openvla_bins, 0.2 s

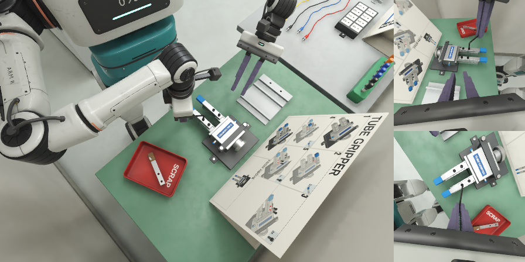R -43 -44 668, -2 36 93, 12 93 -35, 4. L 141 -140 704, -35 80 49, -87 -48 15, 24. Base. Camera 703, 3 -34 -94

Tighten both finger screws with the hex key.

129 135 125 129 121 109 0 128 128 128 128 128 128 48 128 128 128
